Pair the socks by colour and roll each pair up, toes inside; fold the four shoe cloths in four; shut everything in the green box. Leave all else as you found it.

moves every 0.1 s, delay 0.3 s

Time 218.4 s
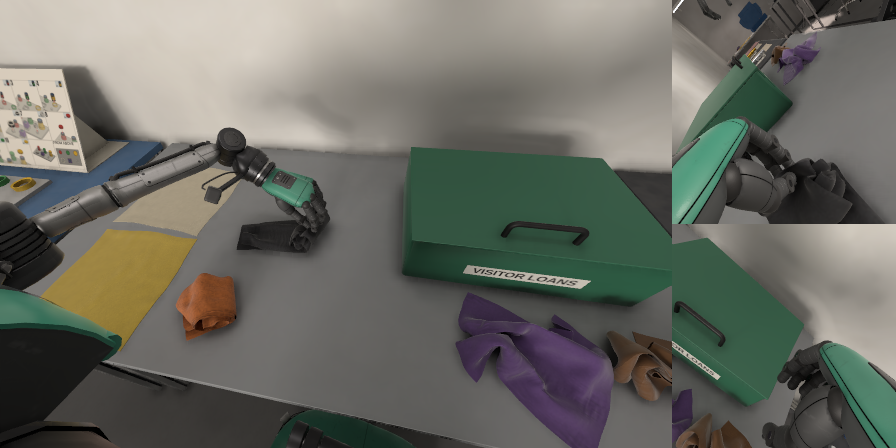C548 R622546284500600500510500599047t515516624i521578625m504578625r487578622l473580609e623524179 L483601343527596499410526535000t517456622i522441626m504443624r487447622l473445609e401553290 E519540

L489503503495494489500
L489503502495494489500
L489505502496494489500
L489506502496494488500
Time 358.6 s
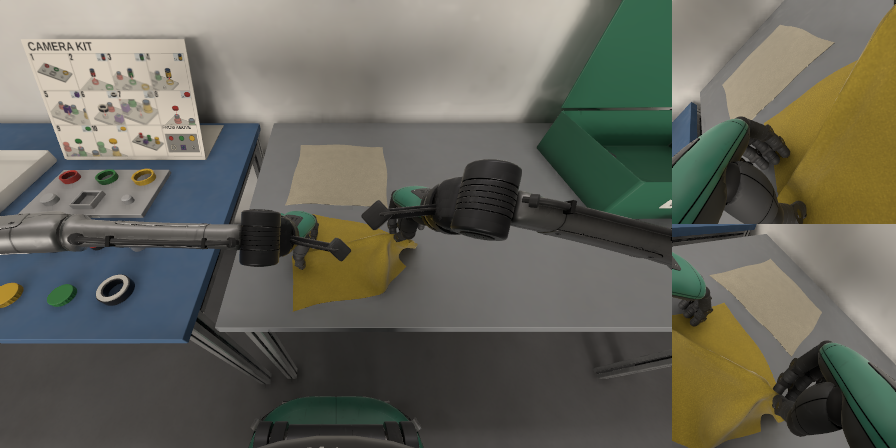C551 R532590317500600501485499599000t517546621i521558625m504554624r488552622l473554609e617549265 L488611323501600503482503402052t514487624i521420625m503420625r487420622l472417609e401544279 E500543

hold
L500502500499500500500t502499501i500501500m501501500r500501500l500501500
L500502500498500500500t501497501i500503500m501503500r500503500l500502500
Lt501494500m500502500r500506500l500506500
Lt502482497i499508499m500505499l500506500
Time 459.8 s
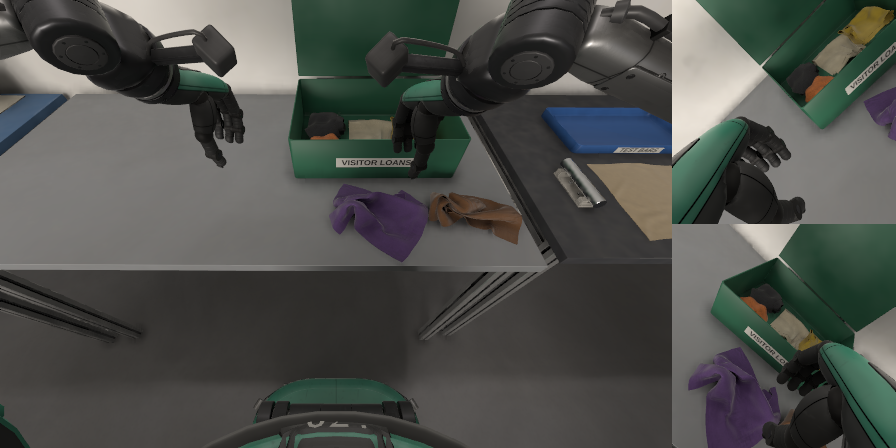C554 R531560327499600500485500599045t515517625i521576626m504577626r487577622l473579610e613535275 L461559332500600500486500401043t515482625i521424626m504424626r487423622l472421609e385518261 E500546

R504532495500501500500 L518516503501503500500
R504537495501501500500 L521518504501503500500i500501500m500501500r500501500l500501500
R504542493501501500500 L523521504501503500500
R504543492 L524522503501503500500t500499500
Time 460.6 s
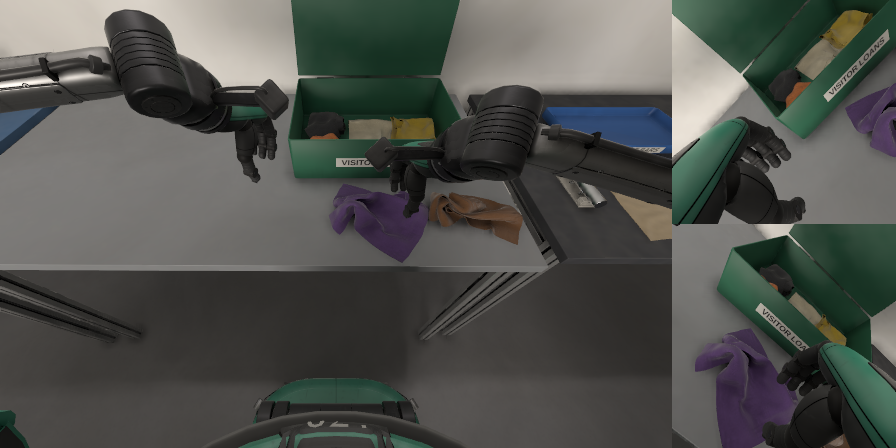C554 R533582323499600501487499599045t515517625i521576626m504577626r487577622l473579610e617544268 L473571334500600502480502402043t515482625i521425626m504425626r487424622l472422609e391520270 E500546

R503534494e501511493 L518517503501503499500
R502527495500501500500e500509495 L515513502501502499500
R501519497e500506497 L509507501
R501512499
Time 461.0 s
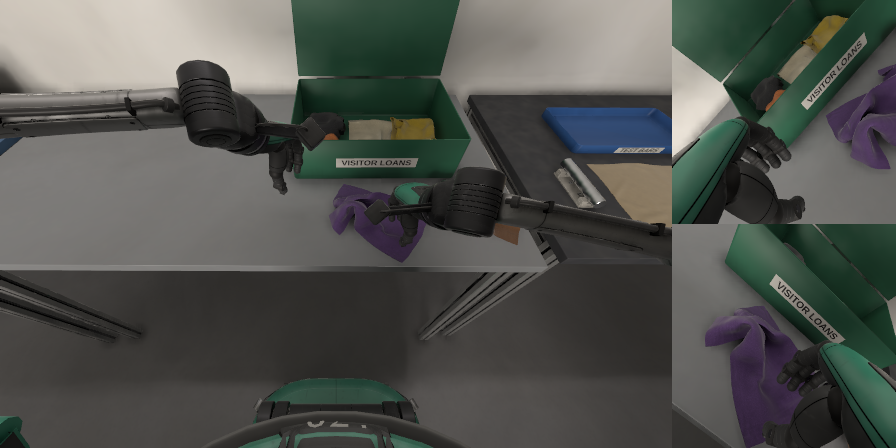C554 R534600321500600502488498599043t515518625i521576626m504576626r487576622l473579610e618549264 L483580336500600503474503403041t515481625i521426625m504426626r487425622l472423609e397522278 E500546

R500509500
R499508500
R500505500
hold
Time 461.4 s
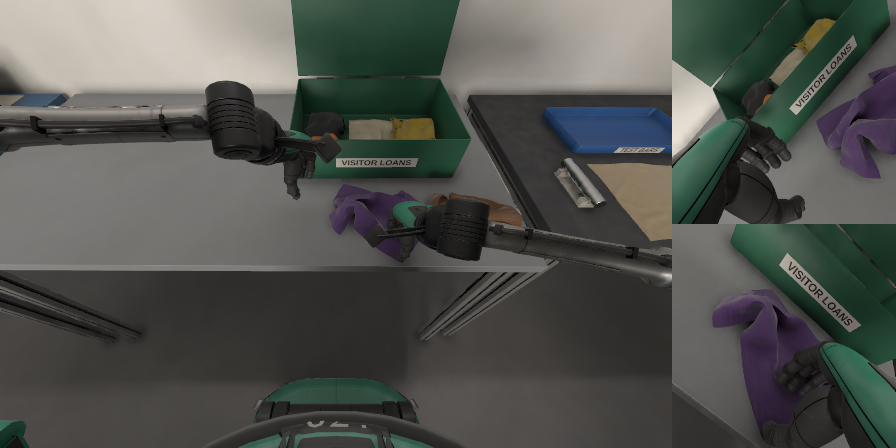C554 R535609320500600502489498599043t515518625i521576626m504576626r487576622l473579610e618552262 L487583337501600503473504404040t515481625i521426625m504426626r487425622l472423609e400524280 E500546

hold
Rt501503500i500497500m500498500r500498500l500499500 L500500500
R501502500501500500500t501505499r500493500l500493500
Rt501511498i500494499m500497499
Rt501516497i499492498m500496499l500494500
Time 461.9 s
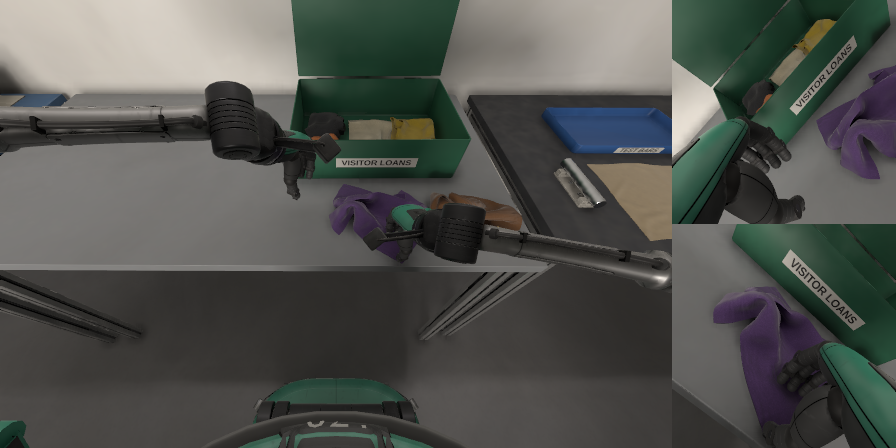C554 R535611320500600501489498599043t514517624i521576626m504575625r487576622l473578610e618552263 L487583337501600504473504404040t515481625i521426625m504426626r487425622l472423609e400524280 E500546

Rm500496499r500497500
Rt501509498i500495499m500496499r500497500l500497500
R500500499t500505500i500496500m500496500r500496500l500496500
R500500499501500500500t500503500
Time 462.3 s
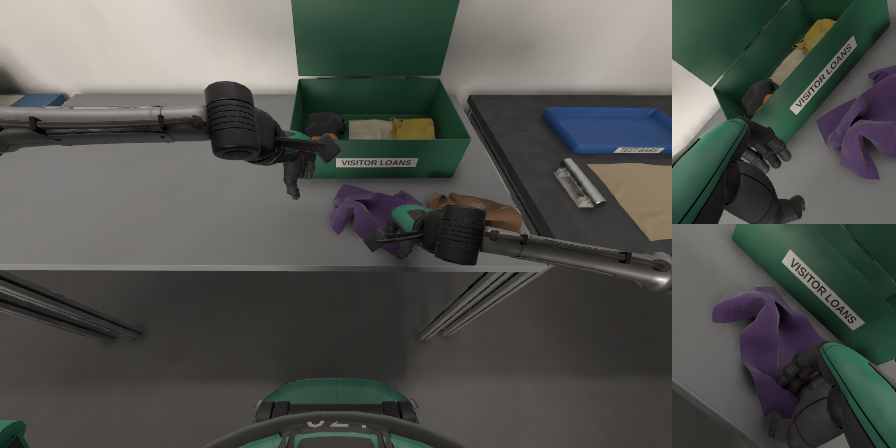C554 R535612320500600502489498599023t516532622i521567624m504571624r487569622l473571610e618552262 L487583336501600504473504404040t515481625i521426625m504426626r487425622l472423609e400524280 E500546

Rt500503500i500497500m500497500r500497500l500497500
Rt500504499i500496500m500496500r500497500l500496500
Rr500497500
Rt500503499i500497499m500497500r500497500l500497500
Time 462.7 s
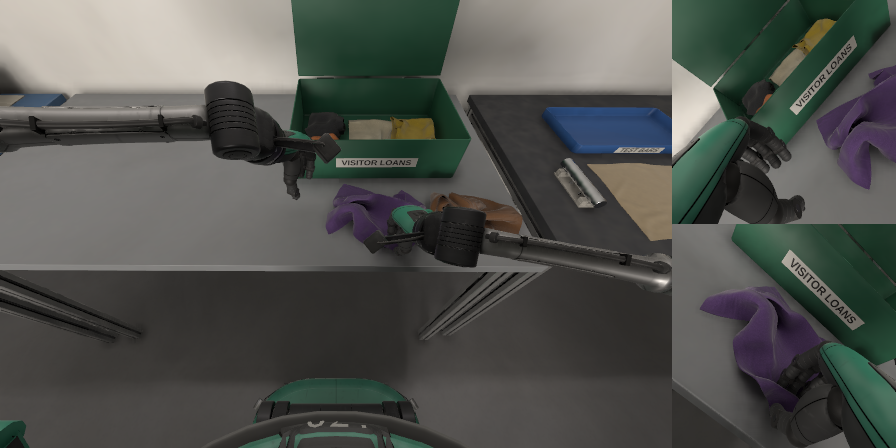C554 R535612320500600503489497599014t516536622i521564624m504567624r487565622l473568610e618553262 L487583336501600504473504404040t515481625i521426625m504426626r487425622l472423609e400524280 E500546

Rt500503500i500497500m500497500r500497500l500497500
Ri500497500
R500500500501500500500t500502500m500498500r500498500
Rt500503499i500497499m500497500r500497500l500498500
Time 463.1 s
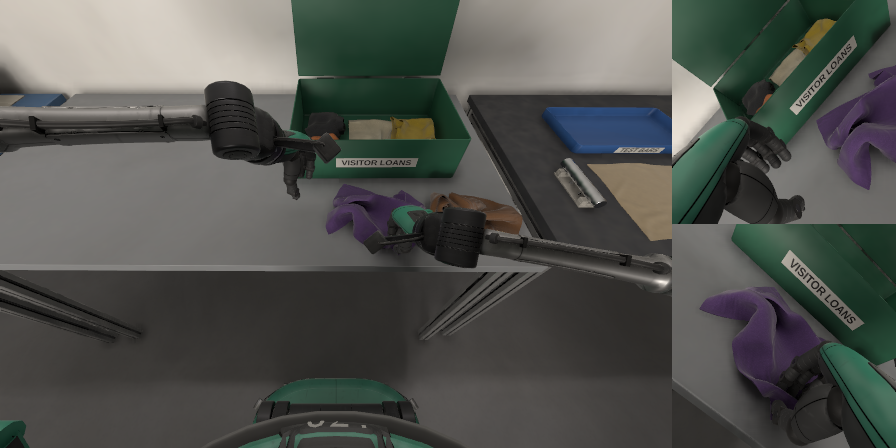C554 R535612320500600503489497599006t516540621i521559623m504563624r487561622l473563610e618553262 L487583336501600504473504404040t515481625i521426625m504426626r487425622l472423609e400524280 E500546

Rt500503499i500497499l500497500
Rr500497500
hold
Rt500504499m500499500
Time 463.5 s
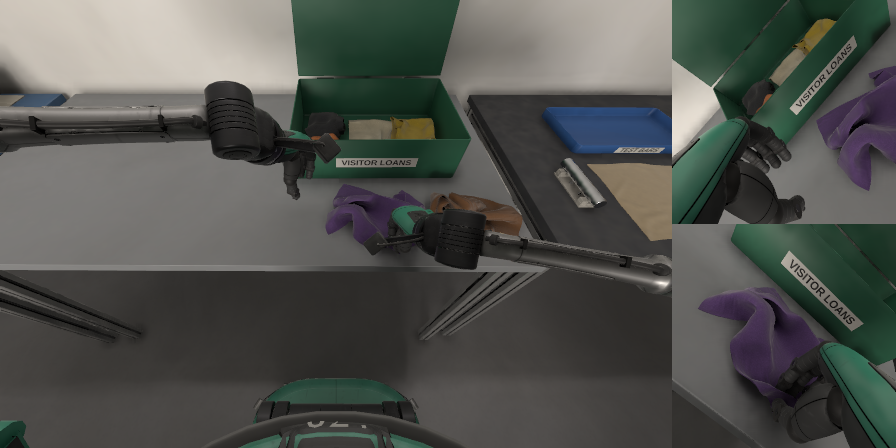C554 R535612320500600504489496599002t516542621i521558624m504560624r487559622l473561610e618553262 L487583336501600504473504404040t515481625i521426625m504426626r487425622l472423609e400524280 E500546

Ri500497499
Ri500496499m500498500l500499500
Rt500504499r500499500
hold
Rt500505499i500495499l500499500
R500499499m500498500 L500500500
R501495498499497500500r500499499 L504503499500502500500
R502491497499493500500t500506498i499494498m500497499r500498499l499498500 L508507498500503500500
R503491498499489500500 L511509498500503500500
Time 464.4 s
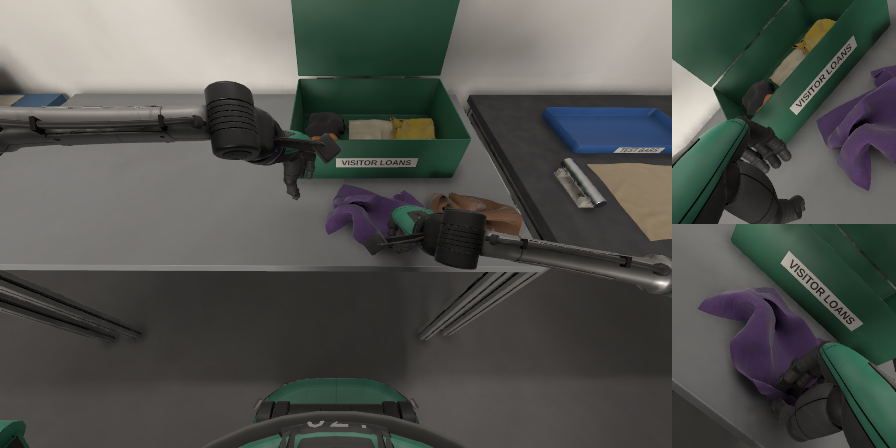C554 R535612320500600504489496599001t516542622i521558624m504559624r487556622l473558610e618553262 L487583336501600504473504404040t515481625i521426625m504426626r487425622l472423609e400524280 E500546

R504494498499486500500t500507498 L513511498500504500500
R504495498499485500500 L515512497500505500500
R503494497499484500500 L515513497500505500500
R502494497499484500500i500493498m501497499 L515512497500505500500
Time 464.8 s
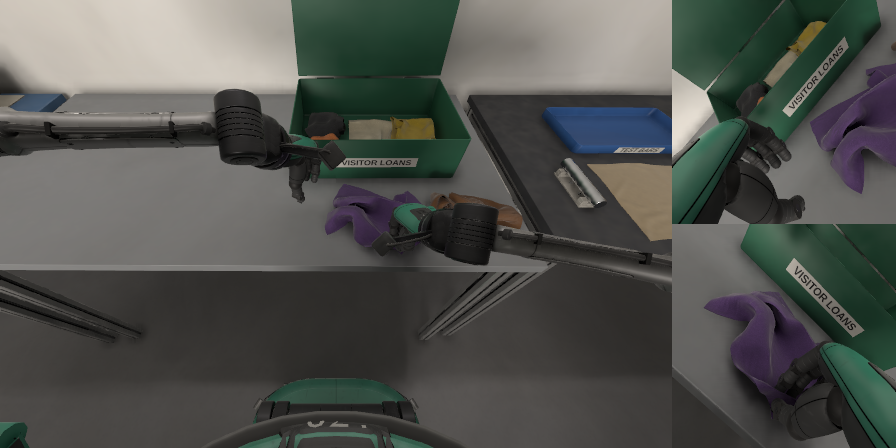C554 R536609319500600503479497598001t516542622i521558625m504558625r487554621l472556610e620550260 L490586336501600503470504405040t515481625i521426625m504426626r487425622l472423609e402525282 E500546

R503495498499484500500r500499500 L514511497501504500500
R504496498499485500500l500499500 L512510497501504500500e509502506
R503496497499486500500t500507497m500497499 L510508498500503500500
R502497498500491500500i500492497 L506504499500502500500
